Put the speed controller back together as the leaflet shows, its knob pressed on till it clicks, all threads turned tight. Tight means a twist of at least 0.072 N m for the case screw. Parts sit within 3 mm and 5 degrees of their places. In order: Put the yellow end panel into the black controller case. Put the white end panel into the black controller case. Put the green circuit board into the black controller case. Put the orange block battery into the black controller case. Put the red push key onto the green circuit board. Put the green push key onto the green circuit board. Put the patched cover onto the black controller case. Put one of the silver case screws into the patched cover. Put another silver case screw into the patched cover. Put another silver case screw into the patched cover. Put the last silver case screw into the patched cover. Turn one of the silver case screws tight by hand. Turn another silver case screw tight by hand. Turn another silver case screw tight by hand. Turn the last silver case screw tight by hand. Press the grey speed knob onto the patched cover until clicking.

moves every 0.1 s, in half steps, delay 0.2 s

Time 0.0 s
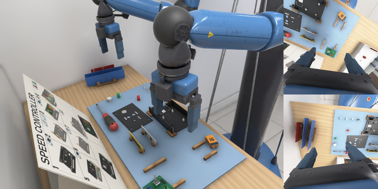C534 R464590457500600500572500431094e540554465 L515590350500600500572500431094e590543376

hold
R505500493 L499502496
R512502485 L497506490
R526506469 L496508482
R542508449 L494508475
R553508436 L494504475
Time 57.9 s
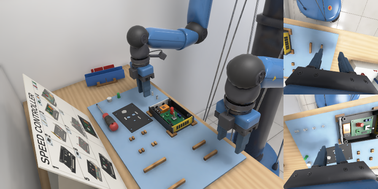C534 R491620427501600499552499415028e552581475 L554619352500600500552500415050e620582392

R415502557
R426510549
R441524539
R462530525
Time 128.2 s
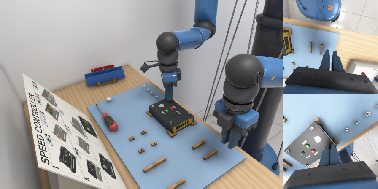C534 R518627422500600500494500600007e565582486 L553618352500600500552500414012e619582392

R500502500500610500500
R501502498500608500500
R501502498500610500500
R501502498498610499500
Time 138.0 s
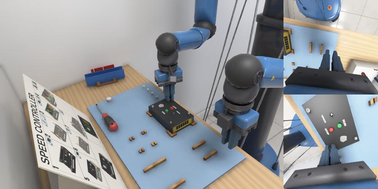C534 R518627422500600500401501484007e565582486 L553618352500600500552500414012e619582392

R500498500499556502500
R502498501500524500500
hold
hold
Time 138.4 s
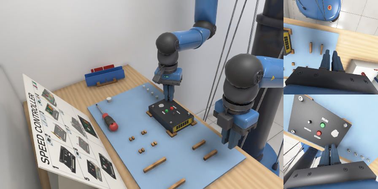C534 R518627422500600500407500536007e565582486 L553618352500600500552500414012e619582392

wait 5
R502498501500500500507
hold
hold
hold
hold
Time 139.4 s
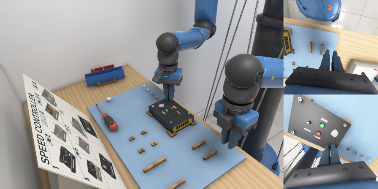C534 R518627422500600500407500536009e565582486 L553618352500600500552500414012e619582392

hold
R500500500500486500500
R500500500500458500500
R500498500500430500500
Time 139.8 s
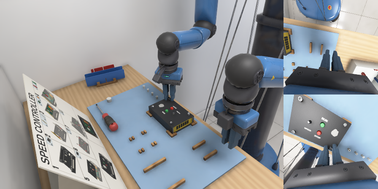C534 R519627422500600500407500536014e565582486 L553618352500600500552500414012e619582392

R500498500500408500500
R500500500500396500500
R500500500500392500500
R500500500500392500500
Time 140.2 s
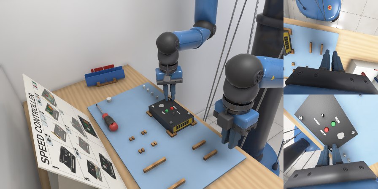C534 R518627422500600500400500497014e565582486 L553618352500600500552500414012e619582392

R500500500500392500500
R500500500500390500500
R500498500500392500500
R500498500500392500500
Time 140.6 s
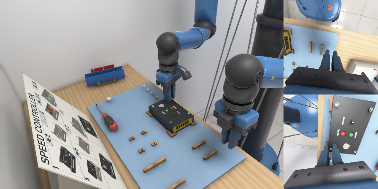C534 R518627422500600500442500418014e565582486 L553618352500600500552500414012e619582392

R500500500500392500500
R500500500500392500500
R500500500500392500500
R500500500500392500500
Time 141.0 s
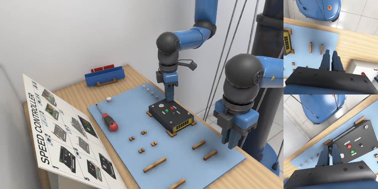C534 R518627422500600500522500402014e565582486 L553618352500600500552500414012e619582392

R500500500500392500500
R500500500500392500500
R500498500500392500500
R500498500500392500500
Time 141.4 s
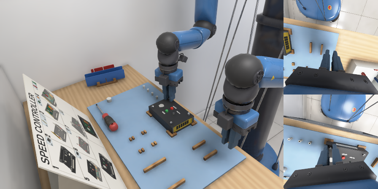C534 R518627422500600500587500450014e565582486 L553618352500600500552500414012e619582392

R500500500500392500500
R502500501500392500500
R502500501499392502500
R500500500499392502500
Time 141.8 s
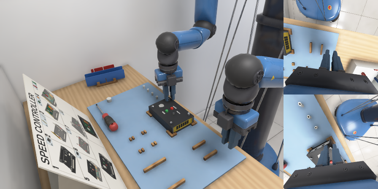C534 R518627422500600500595500530014e565582486 L553618352500600500552500414012e619582392

R499500502500392500500
R499498502500392500500
R500498500500392500500
R500500500500402500500
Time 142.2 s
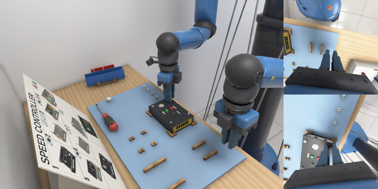C534 R518627422500600500542500591014e565582486 L553618352500600500552500414012e619582392

R500500500500418500500
R500500500500444500500
R500500500500476500500
hold
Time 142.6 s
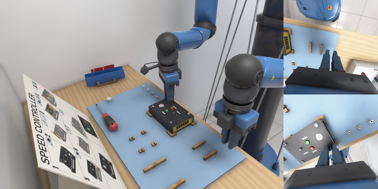C534 R518627422501600500476500597014e565582486 L553618352500600500552500414012e619582392

hold
R500498500500500500492
hold
hold
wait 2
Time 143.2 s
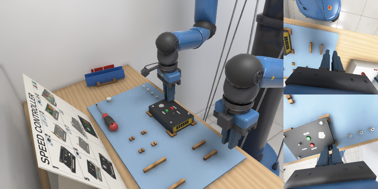C534 R518627422501600500459500591014e565582486 L553618352500600500552500414012e619582392

R500500500500500500497
R500500500500516500500
R500500500500542500500
R500500500500570500500
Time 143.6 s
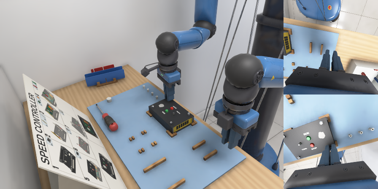C534 R518627422501600500461500592007e565582486 L553618352500600500552500414012e619582392

R500500500500592500500
R500500500500604500500
R500500500500608500500
R500500500500608500500
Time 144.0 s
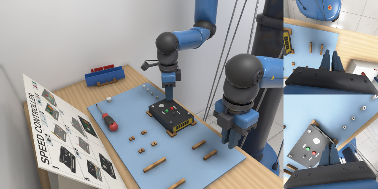C534 R518627422501600500518500598007e565582486 L553618352500600500552500414012e619582392

R500500500500608500500
R500500500500610500500
R500500500500608500500
R500500500500608500500
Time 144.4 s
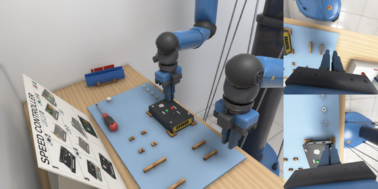C534 R518627422500600499585500553007e565582486 L553618352500600500552500414012e619582392

R500502500500608500500
R500502500500608500500
R500502500501608498500
R500502500501608498500
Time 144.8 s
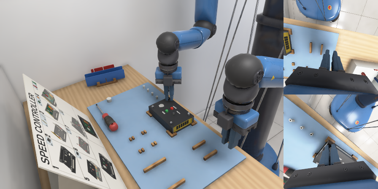C534 R518627422500600499596500473007e565582486 L553618352500600500552500414012e619582392

R500502500500608500500
R500502500500608500500
R500502500500608500500
R500502500500608500500
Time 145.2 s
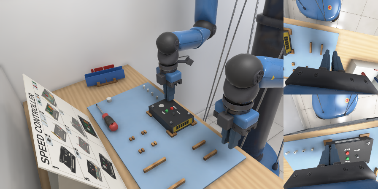C534 R518627422500600500545500411007e565582486 L553618352500600500552500414012e619582392

R500502500500608500500
R500502500500608500500
R500502500500608500500
R500502500500608500500
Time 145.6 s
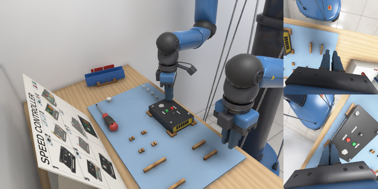C534 R518627422500600500464500407007e565582486 L553618352500600500552500414012e619582392

R500502500500608500500
R500502500500608500500
R500502500500608500500
R500502500500600500500
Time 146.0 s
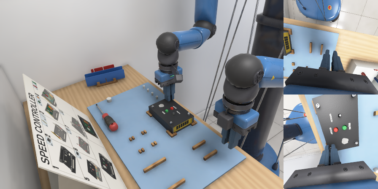C534 R518627422500600500407500463007e565582486 L553618352500600500552500414012e619582392

R500502500500582500500
R500502500500556500500
R500502500500524500500
hold
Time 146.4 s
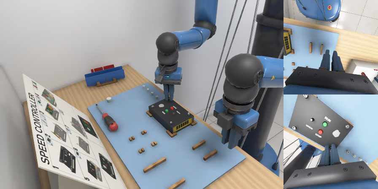C534 R518627422500600500405500530007e565582486 L553618352500600500552500414012e619582392

R500502500500500500500
hold
hold
R500502500500498500508
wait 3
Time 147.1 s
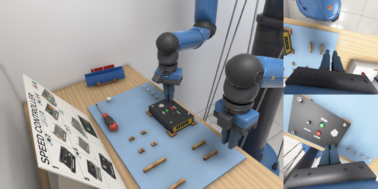C534 R518627422500600500407500536007e565582486 L553618352500600500552500414012e619582392

hold
R502500501500500500500
R502500501500484500500
R500498500500458500500
R500498500500430500500
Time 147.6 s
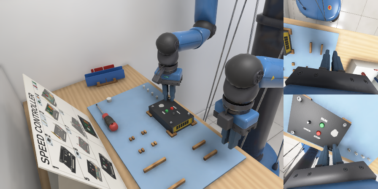C534 R518628422500600500407500536015e565582486 L553618352500600500552500414012e619582392

R500500500500408500500
R500500500500396500500
R500500500500392500500
R500500500500392500500
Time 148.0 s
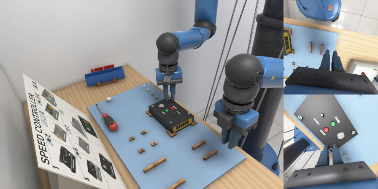C534 R518627422500600500401500487015e565582486 L553618352500600500552500414012e619582392

R500498500500392500500
R500498500500392500500
R500500500500392500500
R500500500500392500500
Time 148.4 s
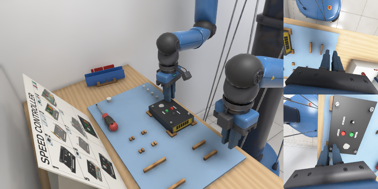C534 R518627422500600500443500418015e565582486 L553618352500600500552500414012e619582392

R500500500500392500500
R500500500500392500500
R500498500500392500500
R500498500500392500500
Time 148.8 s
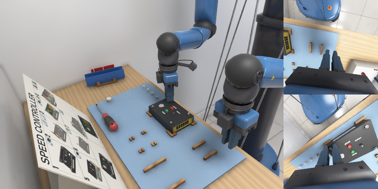C534 R518627422499600500522500402015e565582486 L553618352500600500552500414012e619582392

R500500500500392500500
R500500500502392501500
R500500500502392501500
R502498501500392500500
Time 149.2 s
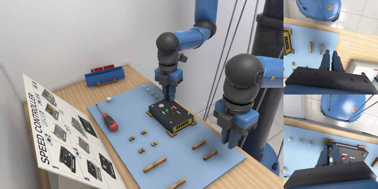C534 R518627422500600499587500450015e565582486 L553618352500600500552500414012e619582392

R502498501500392500500
R500500500500390500500
R500500500500392500500
R500500500500392500500
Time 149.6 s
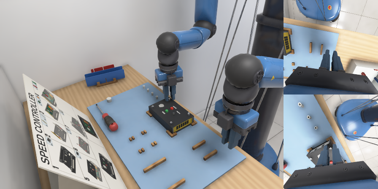C534 R518627422500600500595500530015e565582486 L553618352500600500552500414012e619582392

R500500500500392500500
R500498500500392500500
R500498500500392500500
R500500500500402500500
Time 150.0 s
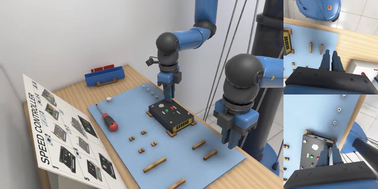C534 R518627422500600500541500591015e565582486 L553618352500600500552500414012e619582392

R500500500500418500500
R500500500500444500500
R500500500500476500500
hold
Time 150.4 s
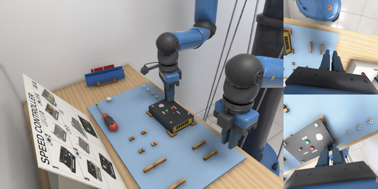C534 R518627422500600500469500595015e565582486 L553618352500600500552500414012e619582392

hold
R500498500500500500491
hold
hold
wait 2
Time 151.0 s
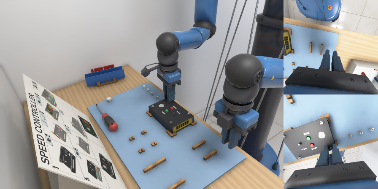C534 R518627422500600500459500591015e565582486 L553618352500600500552500414012e619582392

hold
R500500500500506500497
R500500500500530500500
R500500500500556500500
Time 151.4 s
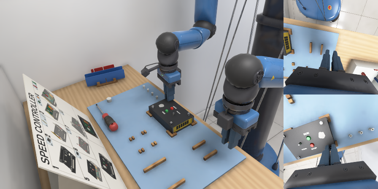C534 R518627422500600500459500591007e565582486 L553618352500600500552500414012e619582392

R500500500500582500500
R500500500500600500500
R500500500500606500500
R500500500500608500500
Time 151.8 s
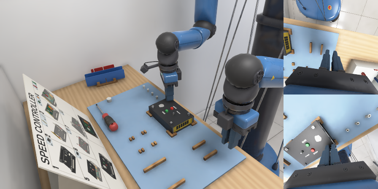C534 R518627422500600500498500600007e565582486 L553618352500600500552500414012e619582392

R500500500500610500500
R500500500500608500500
R500500500500608500500
R500500500500608500500
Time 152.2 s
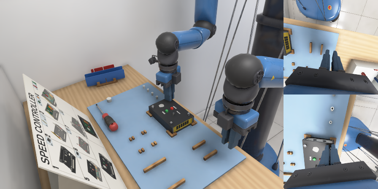C534 R518627422501600500573500569007e565582486 L553618352500600500552500414012e619582392

R500500500500608500500
R500500500500608500500
R500500500500608500500
R500500500500608500500
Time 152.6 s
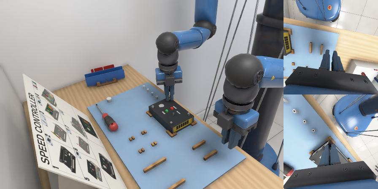C534 R518627422500600499600500503007e565582486 L553618352500600500552500414012e619582392

R500500500500608500500
R500500500500608500500
R500500500500608500500
R500502500500608500500
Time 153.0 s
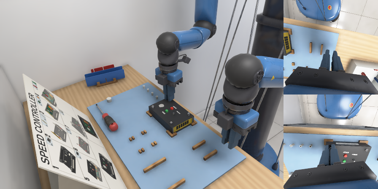C534 R518627422500600500562500422007e565582486 L553618352500600500552500414012e619582392

R500502500500608500500
R500502500500608500500
R500502500500608500500
R500502500500608500500
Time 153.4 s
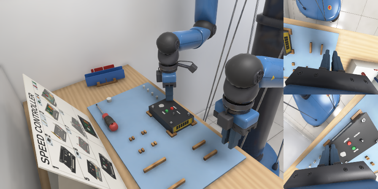C534 R518627422499600500484500401007e565582486 L553618352500600500552500414012e619582392

R500502500500608500500
R500502500500608500500
R500502500500608500500
R500502500500606500500
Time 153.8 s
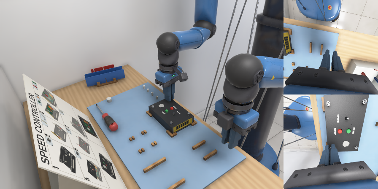C534 R518627422500600500416500445007e565582486 L553618352500600500552500414012e619582392

R500502500500590500500
R500502500500570500500
R500502500500540500500
hold
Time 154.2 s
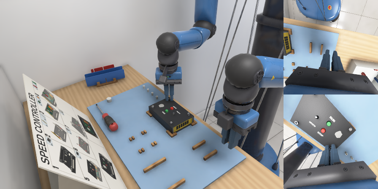C534 R518627422500600501402500519007e565582486 L553618352500600500552500414012e619582392

hold
R500502500500500500508
hold
hold
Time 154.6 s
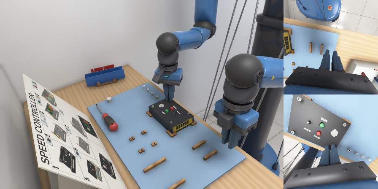C534 R518627422500600501407500536007e565582486 L553618352500600500552500414012e619582392

hold
hold
hold
R502498501500494500500
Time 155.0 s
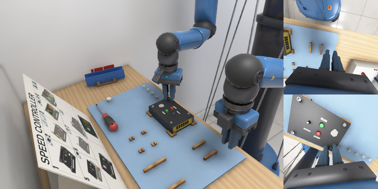C534 R518628422500600501407500537015e565582486 L553618352500600500552500414012e619582392

R502498501500470500500
R500500500500442500500
R500500500498418499500
R500500500498400499500
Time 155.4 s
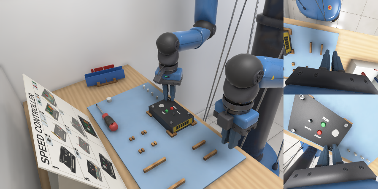C534 R518627422500600501404500527015e565582486 L553618352500600500552500414012e619582392

R500500500500394500500
R500500500500392500500
R500498500500392500500
R500498500500392500500
